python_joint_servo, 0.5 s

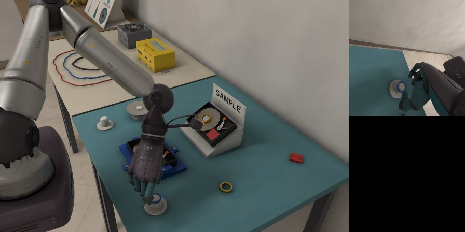R joints -65 65 -70 122 35 60 99, 337 -44 57, 0 0 -100, -61 -79 0, 27, tips 16 18 106, 16 76 107, 6 44 74, -10 40 66, -21 39 60. Torso joints 675. Base. Camera 187 -552 668, 31 76 -58, 92 -38 -1
arm.servo_j([-1.130, 1.143, -1.217, 2.135, 0.617, 1.039, 1.736])
arm.gripper.move(0.027)
arm.move_thumb(0.016, 0.018, 0.106)
arm.move_index(0.016, 0.076, 0.107)
arm.move_middle(0.006, 0.044, 0.074)
arm.move_ring(-0.010, 0.040, 0.066)
arm.move_little(-0.021, 0.039, 0.060)
torso.move(0.675)
base.move(0.000, 0.000, 0.000)

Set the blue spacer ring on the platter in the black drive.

arm.servo_j([-1.092, 1.194, -1.137, 2.119, 0.674, 0.994, 1.754])
arm.gripper.move(0.026)
arm.move_ring(-0.010, 0.041, 0.065)
arm.move_little(-0.021, 0.040, 0.060)
